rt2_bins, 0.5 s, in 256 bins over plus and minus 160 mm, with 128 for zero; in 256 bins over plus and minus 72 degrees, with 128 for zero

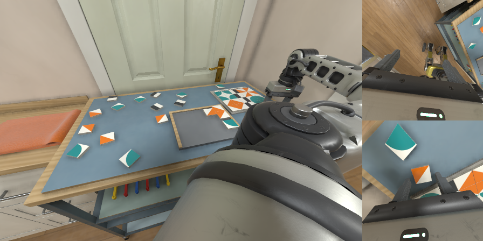R 21 -679 50, 0 0 -100, 86 51 0, 63. L 344 299 418, 0 0 -100, 0 -100 0, 110. Base. Head -54 41. Camera 90 -68 371, 44 -61 -65, -81 -59 0

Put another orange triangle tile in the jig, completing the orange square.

0 127 128 110 128 128 128 108 128 128 128 128 128 128 0 128 128 128 128 128
